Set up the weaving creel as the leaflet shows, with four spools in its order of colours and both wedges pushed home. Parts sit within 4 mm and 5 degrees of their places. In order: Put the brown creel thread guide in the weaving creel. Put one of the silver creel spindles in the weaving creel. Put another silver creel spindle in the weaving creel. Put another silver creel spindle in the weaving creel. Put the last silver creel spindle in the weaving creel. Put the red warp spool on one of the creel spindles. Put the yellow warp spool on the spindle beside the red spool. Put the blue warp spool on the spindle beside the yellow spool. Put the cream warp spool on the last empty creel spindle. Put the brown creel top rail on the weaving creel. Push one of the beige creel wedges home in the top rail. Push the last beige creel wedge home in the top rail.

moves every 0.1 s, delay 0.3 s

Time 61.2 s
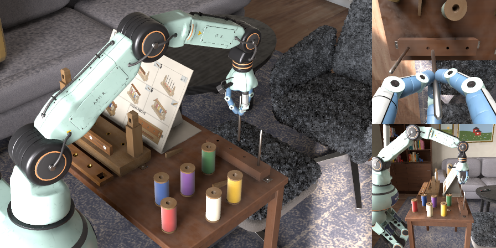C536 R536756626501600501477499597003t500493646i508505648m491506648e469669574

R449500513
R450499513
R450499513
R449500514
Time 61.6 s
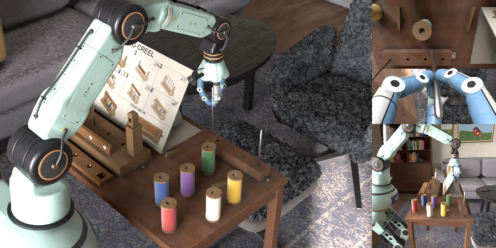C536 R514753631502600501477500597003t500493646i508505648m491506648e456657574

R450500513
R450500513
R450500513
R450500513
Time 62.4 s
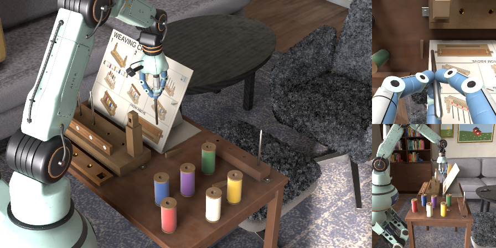C536 R469753643502600501477499597003t500493646i508505648m491506648e436647574

R452508513
R457517511
R471527507
R484533504
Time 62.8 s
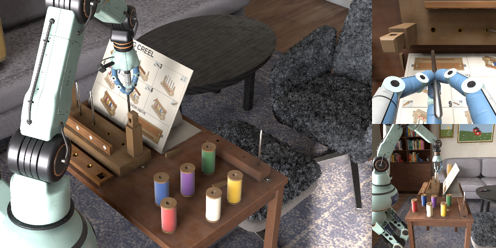C536 R447753648502600500477500597003t500493646i508505648m491506648e429646575

R494528502
R498519501501500501500
R500509500
hold
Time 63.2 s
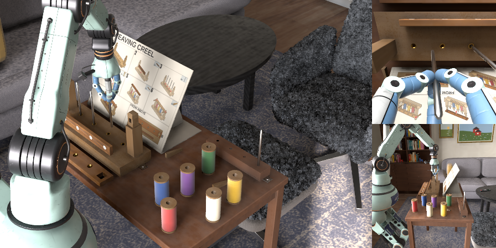C536 R433764652501600500477500597003t500493646i508505648m491506648e425649582

hold
R500500500
R500500501
R497502504
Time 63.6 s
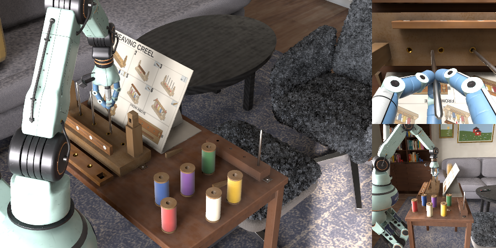C536 R432769652500600501477500597003t500493646i508505648m491506648e426651585

R494504508
R493505510
R494506509
R497507505500499500500
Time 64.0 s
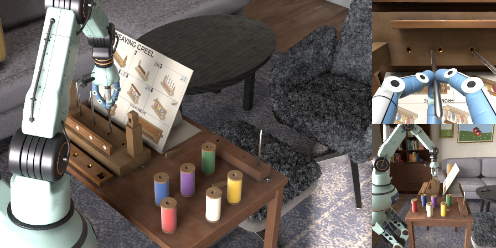C536 R432770653500600501477499597003t500493646i508505648m491506648e425652585

R499507502
R500507500
R500506500
R500504500
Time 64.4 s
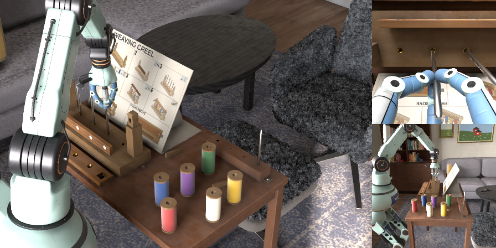C536 R429772656501600500477500597003t500493646i508505648m491506648e425654589

hold
hold
hold
R501501497
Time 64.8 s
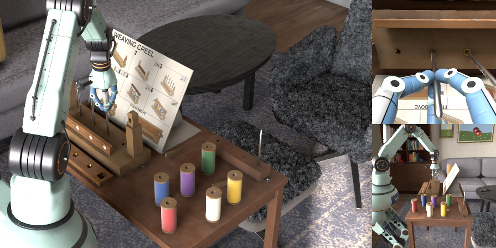C536 R429775656500600501476500597003t500493646i508505648m491506648e425656590

R501504495500501500500
R501507496
R501510499
R500510500
R500508500
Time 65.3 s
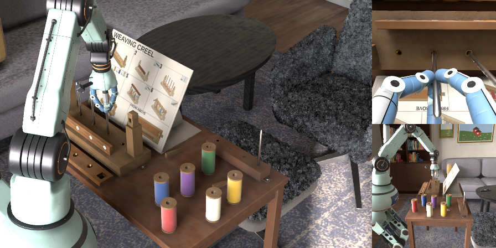C536 R430776655500600501477500597003t500493646i508505648m491506648e425655590

R500505500
hold
hold
Rt500499500i499499499m501499499
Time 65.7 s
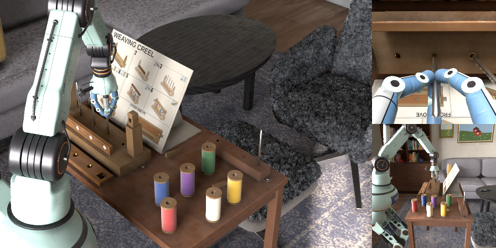C536 R430780655500600501477500597003t500493646i508505648m491506648e425657592

Rt500499500i499500500m501500500
Rt500498500i502501500m498501500
Rt500497500i503502500m497502500
Rt500490500i509506499m492505499
Rt500486500i513507498m489507498
Ri510505499m491505499
Ri505503499m495503499
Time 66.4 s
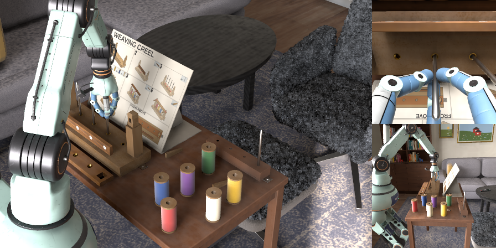C536 R430780655500600501477500597009t500489646i511507648m488507648e425657592

Ri501501500
hold
hold
hold
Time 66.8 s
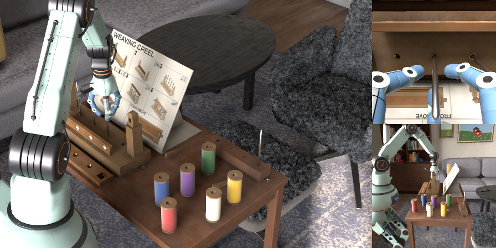C536 R430780655500600501477500597033t500477646i521512646m479512646e425657592

R500496500
R500488500
R500478500
R500467500
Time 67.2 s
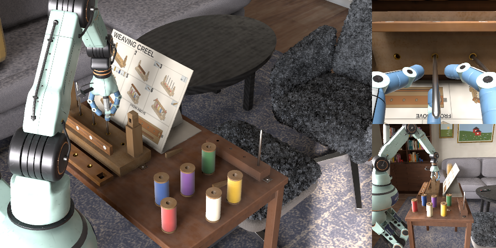C536 R430780655500600501477500597033t500476646i521513647m478513646e425657592

R502459499
R506455498
R518462494
R535477488
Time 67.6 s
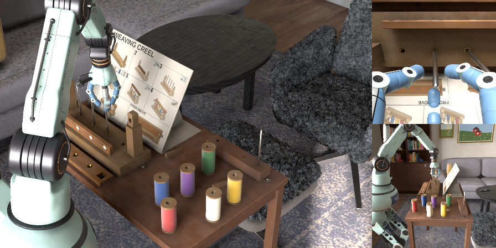C536 R430769655501600501477499597033t500476646i521513647m478513646e425653587

R547490484
R551498483
R551501482
R551502482
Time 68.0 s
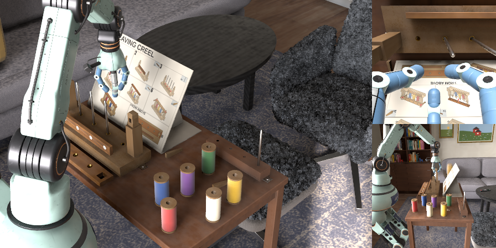C536 R441755651500600501477499597033t500476646i521513647m478513646e426647578

R550501483
R551501483
R551502482
R552502482
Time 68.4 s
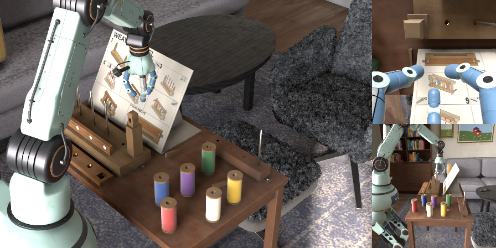C536 R464755643500600501477499597033t500476646i521513647m478513646e434647575

R552502482
R550501483
R551501483
R552501482
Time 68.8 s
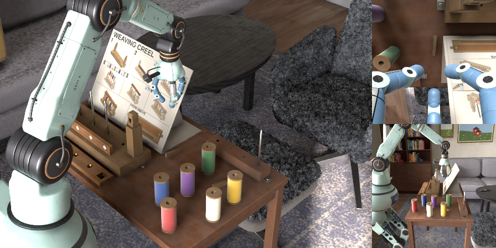C536 R486756636500600500477500597033t500476646i521513647m478513646e443650573

R551502482
R551502483
R552502483
R551501482
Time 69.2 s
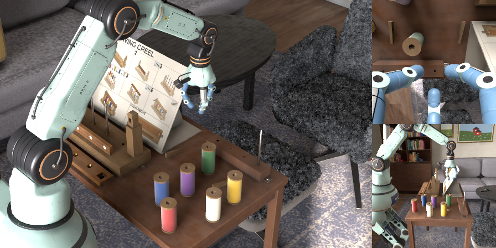C536 R506756629500600500477500597033t500476646i521513647m478513646e453655573

R550501482
R550502483
R547505484
R541509486
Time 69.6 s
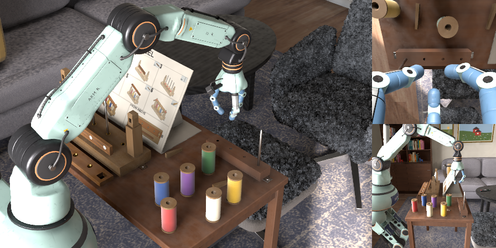C536 R532757621500600500477500597033t500476646i521513647m478513646e465663572

R529512490
R514515496
R504513499
hold
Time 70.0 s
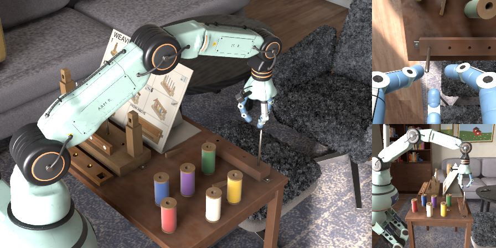C536 R551760614500600500477500597033t500476646i521513647m478513646e478677571

hold
hold
R499507501
R499514502500499499500
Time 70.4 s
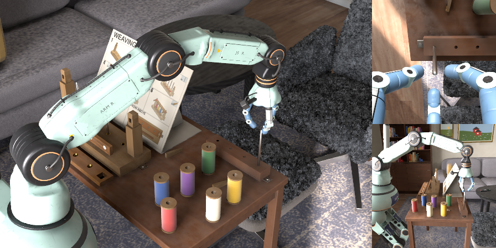C536 R554764613500600500477500597033t500476646i521513647m478513646e480682571

R500521502
R500525501
R500527500
R500524500
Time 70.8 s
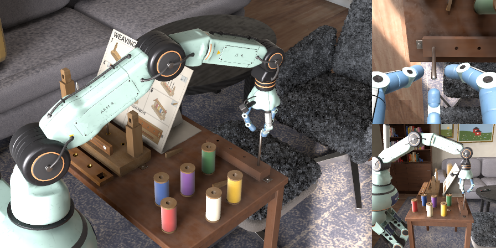C536 R553768614501600500476500597033t500476646i521513647m478513646e480682571

R500517500
R500511500
hold
R500502500
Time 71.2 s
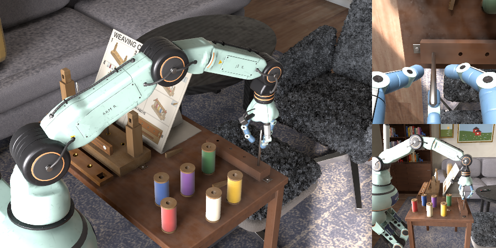C536 R553779614501600500476500597033t500476646i521513647m478513646e482687572

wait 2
Rt500509500i494496501m506496501
Rt500508502
Rt500508502i494496501m506496501
Rt500510500i494496501m506497501
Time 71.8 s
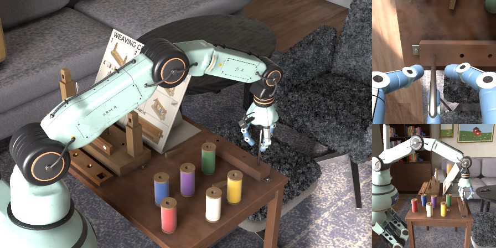C536 R553781614501600500476500597033t500476646i521513647m478513646e483688573

Ri493496499m507496500
Ri492496498m508496499
hold
Ri496498499m505497499
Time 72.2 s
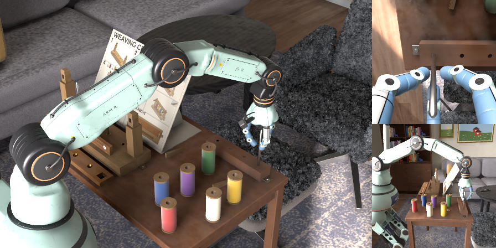C536 R553781614501600500476500597016t500487648i515508648m485509648e483688573

Ri494497498m507496497
Rt500501499i491495498m510495496
Rt500501498i490496497m512494494
Rt500502497i488496495m514495493
R500499500t500504496i487497493m515496492
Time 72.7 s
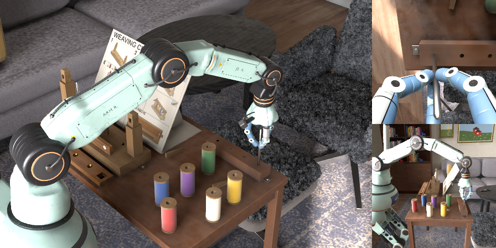C536 R553781614501600500476500597005t500491647i510505648m490505648e483688573

R500493500t500506497i488499494m515498492
R500485500
R500478500
R500473500
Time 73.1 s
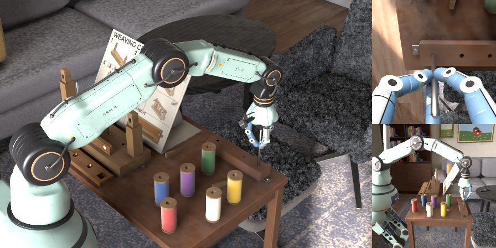C536 R553781614501600500476500597003t500490646i509503648m491503648e483688573

R497467501500501500500
R493462503500502500500
R483461508500503501500
R472463513500503501500
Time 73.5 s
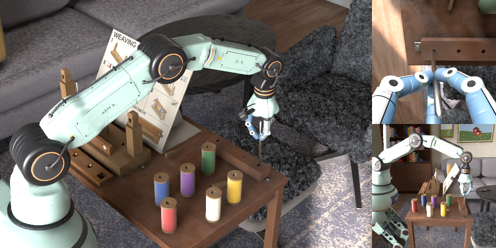C536 R553772614501600500476500597003t500492646i509505648m492505648e481684572

R462473518500504500500
R455483521500504500500
R452491522500503501500
R452494522500503501500
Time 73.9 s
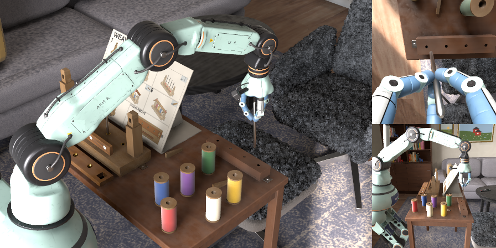C536 R546755617501600500480500598003t500492646i509505648m492505648e474673571

R453495522500503501500
R453496522500503501500
R452496522500503501500
R452495522500503501500
